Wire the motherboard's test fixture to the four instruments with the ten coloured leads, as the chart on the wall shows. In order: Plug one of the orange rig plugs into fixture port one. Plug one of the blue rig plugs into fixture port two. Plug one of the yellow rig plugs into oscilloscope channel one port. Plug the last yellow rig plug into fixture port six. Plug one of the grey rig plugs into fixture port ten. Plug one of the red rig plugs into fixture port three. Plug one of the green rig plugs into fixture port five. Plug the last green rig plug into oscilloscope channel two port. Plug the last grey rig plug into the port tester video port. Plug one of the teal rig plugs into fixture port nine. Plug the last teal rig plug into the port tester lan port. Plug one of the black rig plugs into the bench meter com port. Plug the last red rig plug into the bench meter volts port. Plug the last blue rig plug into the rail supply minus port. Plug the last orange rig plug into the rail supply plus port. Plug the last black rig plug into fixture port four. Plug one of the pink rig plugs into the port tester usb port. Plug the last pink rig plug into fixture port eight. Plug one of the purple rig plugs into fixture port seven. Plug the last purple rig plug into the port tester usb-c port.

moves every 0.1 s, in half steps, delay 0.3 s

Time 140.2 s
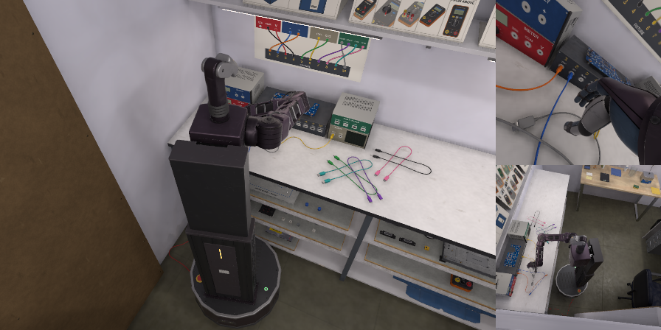C550 R496813578495600506556498583039t513514605i518564605m504565605r489565602l477567591e540736527

R405532511502488499500e410532501
R437534507
R464530502
R486520499
hold
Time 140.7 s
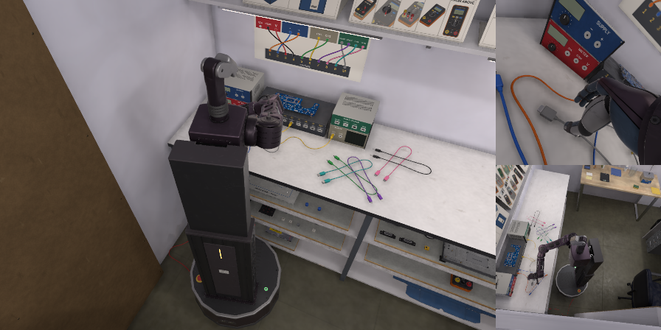C550 R468821584496600506544497590039t513514605i518564605m504565605r489565602l477567591e514744532

hold
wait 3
R502500499
hold
hold
hold
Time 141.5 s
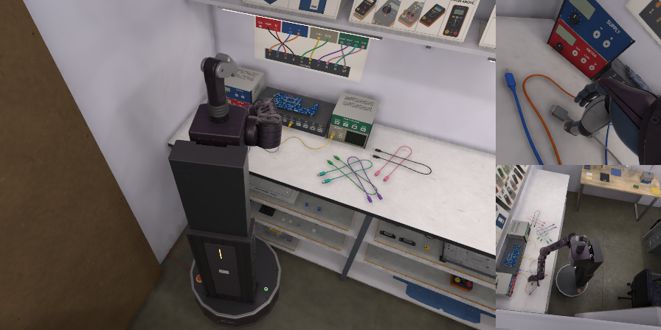C550 R465825584495600506544496590039t513514605i518564605m504565605r489565602l477567591e508747531

R494508501t500505500i500496500m500495500r500495500l500494500e494516494
R489518504500498500500e486526487
R484528505t500505500i500496500m500495500r500494500l500494500e478536483
R486532504t500505500i500496500m500495500r500494500l500495500e476536479
R489530502t500504500i500496500m500495500r500494500l500495500e479532480
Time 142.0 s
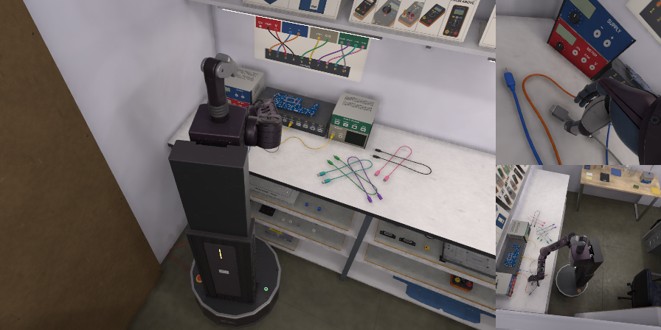C550 R465826584495600506544496590035t513516605i518563605m504563605r489563602l477564592e508748530

R496524500t500504500i500496500m500495500r500494500l500495500e484524484
R497516499t500505500i500496500m500495500r500494500l500495500e490518487
Rt500505500i500496500m500495500r500494500l500495500e497514490
R499504498t500505500i500496500m500495500r500494500l501495500
Rt500500499i500496501m500500499r500494500l501495500
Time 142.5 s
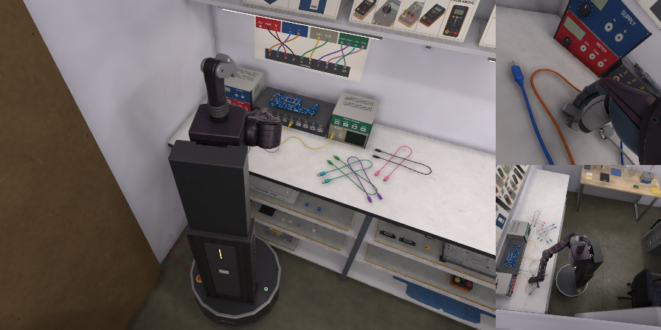C550 R463832585495600506543497590021t513522605i518556605m504555605r489554603l476555592e503756526

Rt500506498i500499499m500498499r500499500l500498500
Rt501516495i500494498m500496498
Rt502525491i499490496m500493498
Rt503526490i499489496m500492497
Ri499488495
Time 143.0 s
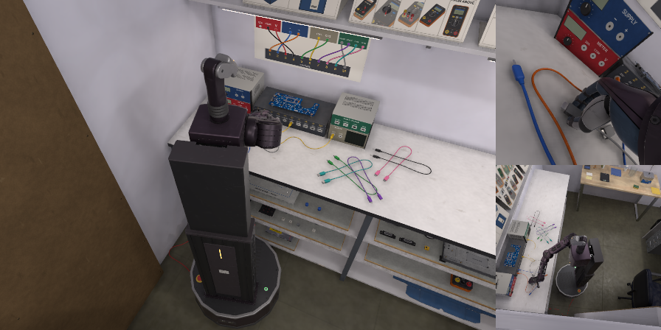C550 R463833585495600506543497590017t513523604i518553605m504553605r489547603l477549592e503758525

hold
Rt502523491
Ri500487496
hold
R501492497499500503500
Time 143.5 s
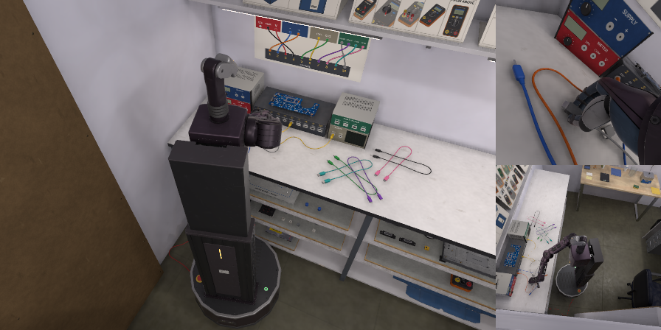C550 R463833585495600506543496590014t513526604i517554605m503553605r489548603l477549592e502758525

R502476496499500505500e529500502
R508454493502498511500e556494504
R514434485503496517500
R528422472506488526500
R544418456510480538500
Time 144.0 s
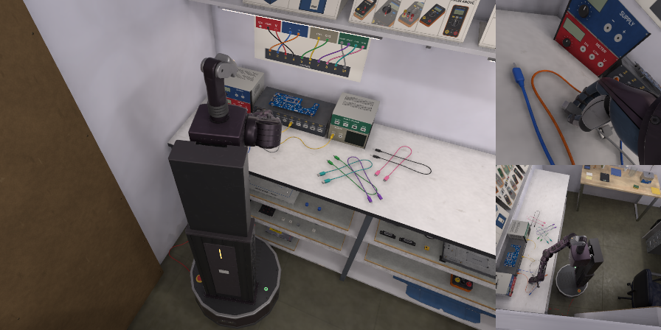C550 R463830585493600506543498590015t513527604i518554605m503553605r489548603l477550592e505757525

R561424441512474541500
R575434433512472541500e663474435
R583448431510476538500e650470420
R589460434507482533500e630470410
R593470437505488529500e612470402
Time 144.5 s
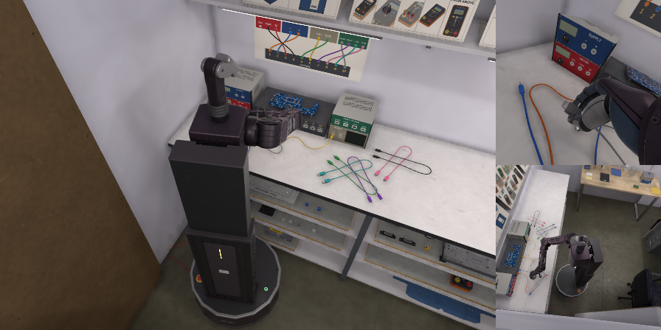C550 R472812576466593511530500595015t513527604i518554605m503553605r489548603l477550592e534753521

R598478441503492526500
R601484443501496522500
R602490445502500520500
R605494446503504521500
R603496447504508523500t501522491m501491496
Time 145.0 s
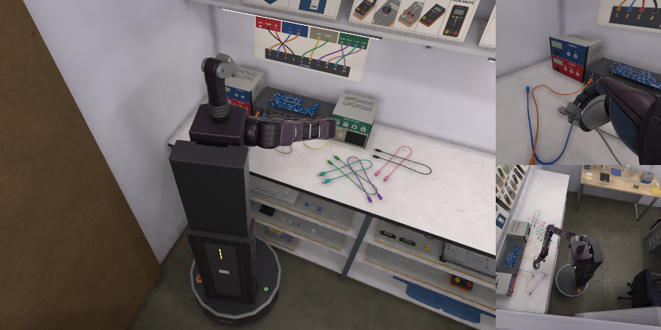C550 R494803561443581511519500598015t513527604i518554605m503553605r489548603l477550592e565746499

R601498451504510523500
R592498456506510522500
R585500460505510520500
R582500462504510519500
R581502464505512516500
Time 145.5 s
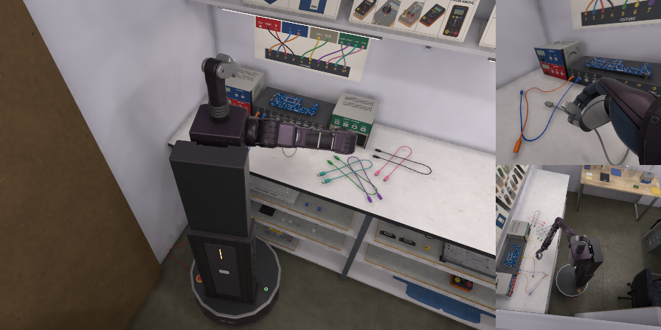C550 R519801548429569517524500597015t513527604i518554605m504553605r489548603l477550592e578740472

R587502463505512516500
R597502460506514515500e490504432
R603500458504516511500e491498441
R608500458502518508500e494490450
R609500460500518504500e499484466
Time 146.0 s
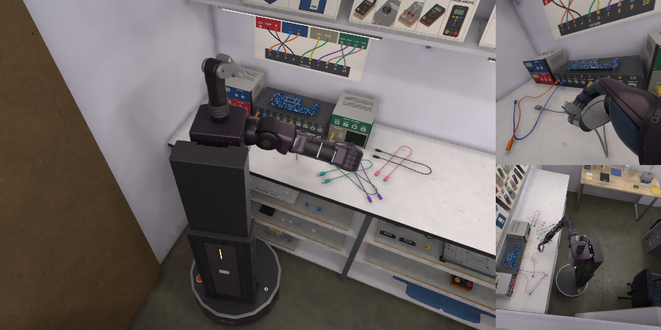C550 R540801538422557526532500595015t513527604i518554605m504553605r489548603l477550592e578740452

R605498462501518502500e500480472
R604496460500520500500e500478477
R604494460499520498500
R605492457498520497500
R605488457498520497500
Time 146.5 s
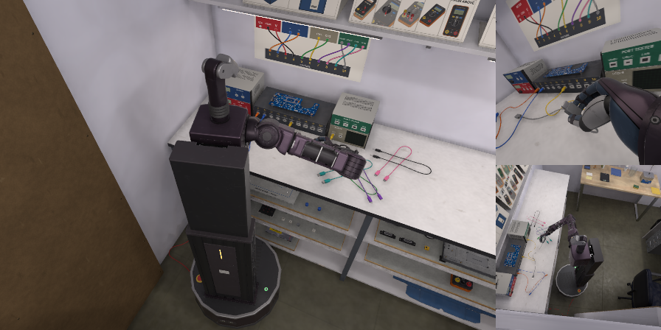C550 R566800528424552538545500589015t512527604i518554605m504554605r489548603l477550592e577737442

R602484457499520498500
R599480456499520498500
R592480456500520500500
R581480460500518500500
R562484468500514500500
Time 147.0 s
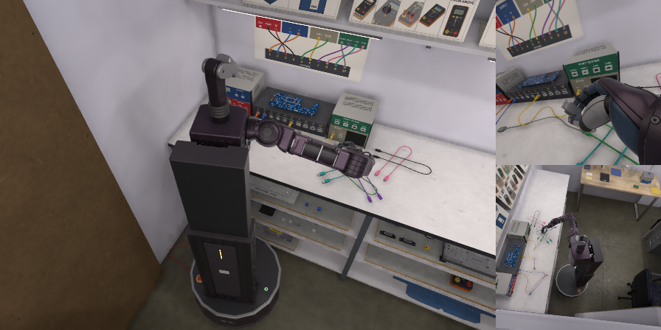C550 R590798518431554549558500581015t512527604i518554605m504554606r489548603l477550592e578731438

R545486478500510500500
R527490487500508500500
R510494494
hold
hold
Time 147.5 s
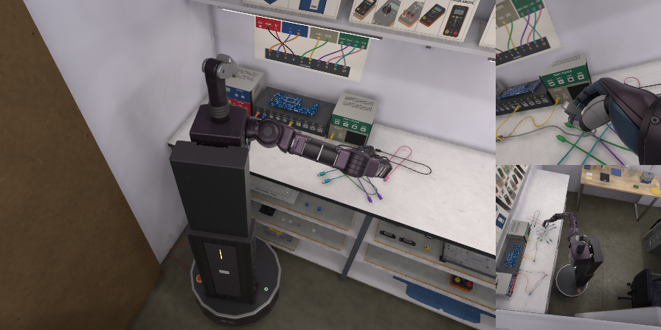C550 R610793509439554558568500573015t512527604i518554605m504554606r489548603l477550592e578730438

Rt502521492i499486495m500490496
hold
hold
R494498501
hold
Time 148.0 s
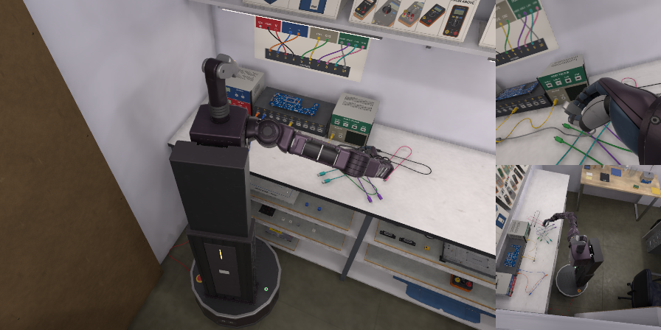C550 R611793509439554558569500572015t512527604i517554605m504554606r489548603l477550592e578730438

hold
hold
R503494498500502500500
R511490491500504500500
R523486484500506500500
R530482480500508500500
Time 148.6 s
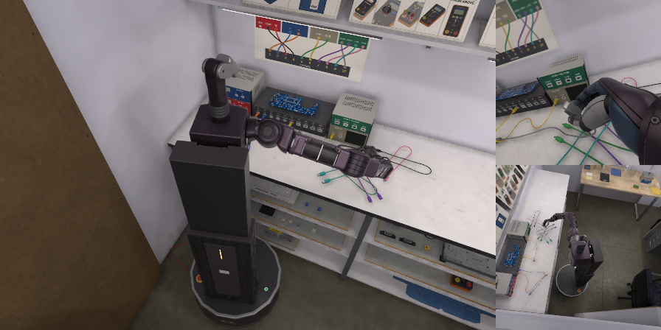C550 R611793509439554558570500572015t512527604i517554605m504554605r489548603l477550592e578730438

R537478476502510499500
R539476472500510500500e497502495
R543472470500512500500e499506494
R541470471500510500500e497506495
R540470470500510500500e499506498
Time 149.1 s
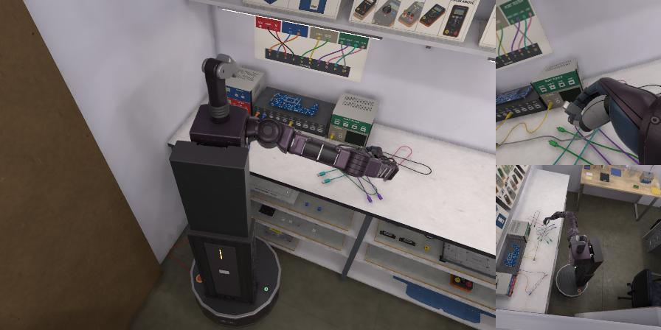C550 R617790505443554562573500568015t512527604i517554605m504554605r489548603l477550592e578729437

R537468472500508500500e498502501
R532470475499508498500
R525476479499506498500
R519480484500504500500
R513484490
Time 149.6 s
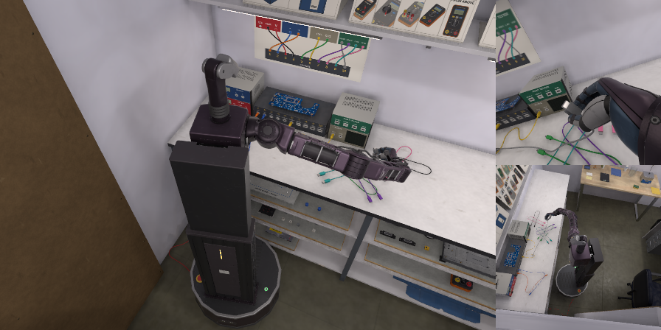C550 R628783497448554566579500562015t512527604i517554605m504554605r489548603l477550592e578729436

R504490495500502500500
hold
hold
hold
hold
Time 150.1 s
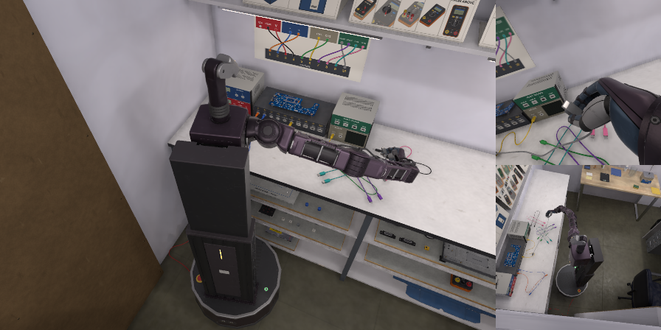C550 R634779494450554568581500559015t512527604i517554605m504554605r489548603l477550592e578729438

hold
hold
R478502510500496500500
R459506521500492500500e491504477
R439512533500488500500e485506467
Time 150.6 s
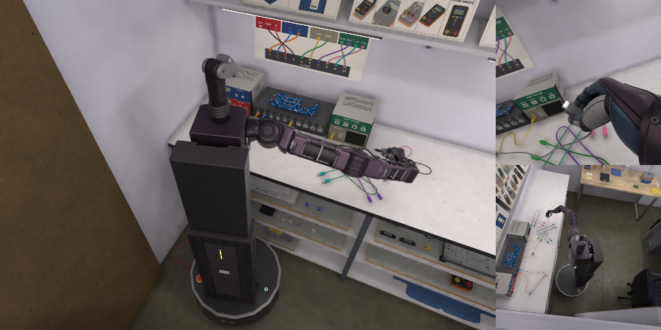C550 R634779494450554568581500559015t512527604i517554605m504554605r489548603l477550592e578729437

R425512542500484500500
R407516552500480500500
R395520559500476500500
R388520563499474498500
R389520560499470498500
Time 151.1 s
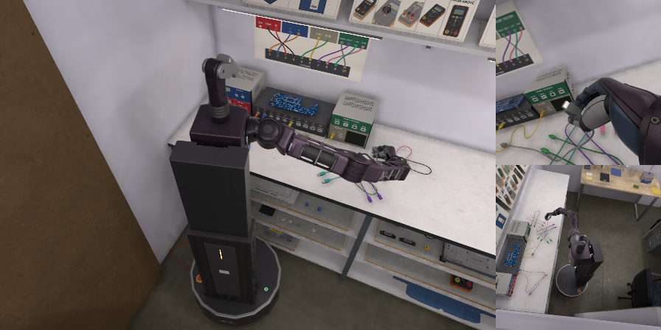C550 R623782499445554564576500565015t512527604i517554605m504554605r489548603l477550592e576729432

R386518559499468498500
R386514559499466498500
R384510559498462497500
R385504558498458497500
R388498558497456495500
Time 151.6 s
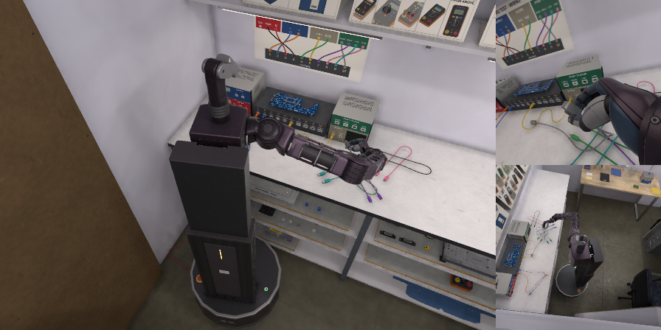C550 R600786512434554552562500578015t512527604i517554605m504554605r489548603l477550592e576729431

R391492559496454493500
R400484556497452490500
R409480551498454489500
R407476552499452487500
R397464553499448487500t502520493
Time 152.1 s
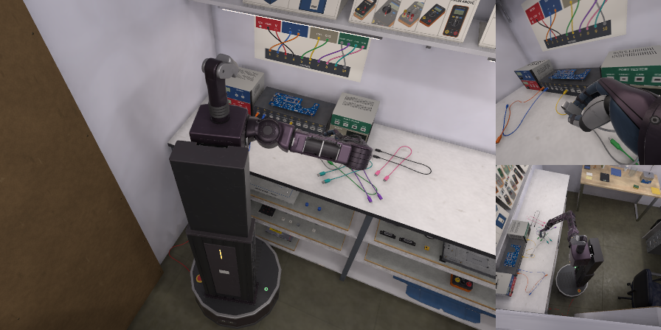C550 R569788527422558523529500596015t512527604i517554605m504554605r489548603l477550592e581724445

R394450552501448486500
R393436551503450485500
R399426545505456485500
R407416536504466486500
R414406527505474488500
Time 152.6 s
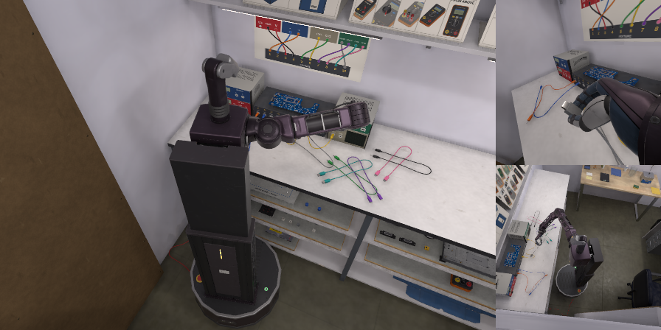C550 R546781539426566490487500599015t512526604i517553605m504553605r489548603l477550592e581706475

R422398520505482488500
R426392513506486490500
R431388508504492491500
R436386505503496494500
R441384502503498494500e461426472
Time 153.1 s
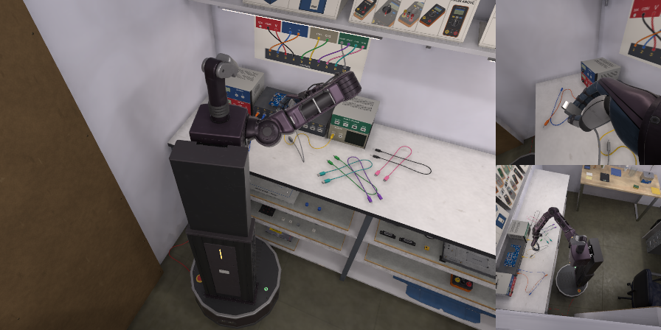C550 R524761547439575473460500592015t512526604i517553605m504553605r489548603l477550592e572686490

R445384497504500495500e465436465
R449382495502502496500e462438459
R449380492502502496500e462444459
R453380490501502497500e463450457
R458380487501504497500
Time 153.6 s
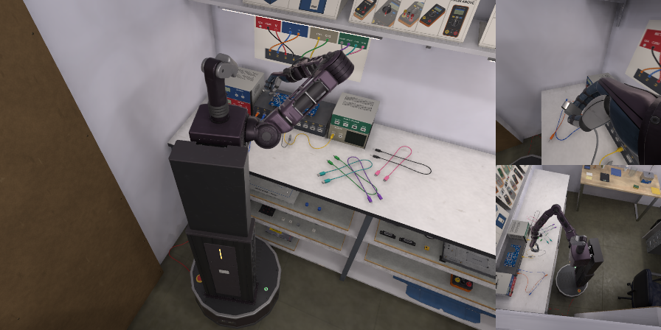C550 R510733549446580474456500590015t512526604i517553605m504553605r489548603l477550592e561666486

R464380482
R469384479500504500500e469466451
R475400477500506500500e488484459
R483420482e498494469
R488442488501504502500e498496480
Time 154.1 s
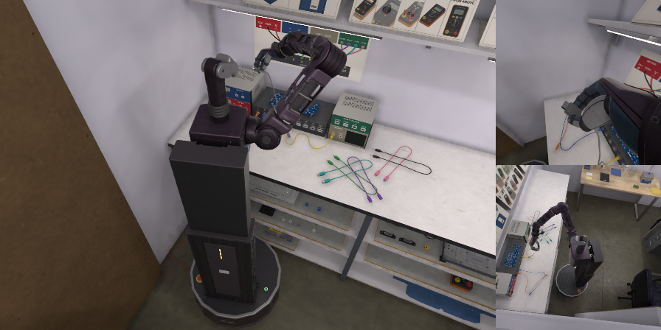C550 R500703547447582476459500591015t512526604i517553605m504553605r489548603l477550592e550652475

R492460493e499498487
R494480497e499500494
Re502500499
hold
hold
